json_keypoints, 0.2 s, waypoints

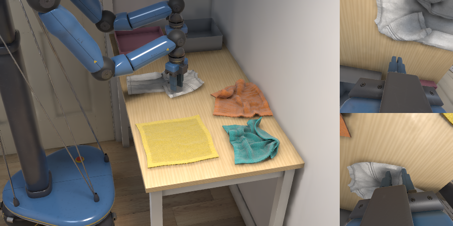R 553 -105 55, 0 0 -100, -79 -61 0, 30. L 602 126 97, 0 0 -100, -100 0 0, 4. Base. Camera 200 -1659 1093, 16 79 -60, 98 -21 0
{"right": {"points": [552.5, -104.2, 174.8, 572.8, -89.2, 54.8, 532.8, -119.9, 54.7]}, "left": {"points": [601.4, 125.8, 217.2, 589.9, 126.1, 97.2, 613.9, 126.2, 97.2]}, "base": [0.0, 0.0, 0.000]}

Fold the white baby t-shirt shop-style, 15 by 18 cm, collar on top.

{"right": {"points": [551.5, -100.8, 166.4, 573.4, -88.4, 46.4, 530.0, -114.0, 46.4]}, "left": {"points": [600.8, 125.8, 216.7, 588.3, 126.1, 96.5, 615.3, 126.1, 96.8]}, "base": [0.3, -0.1, 0.000]}
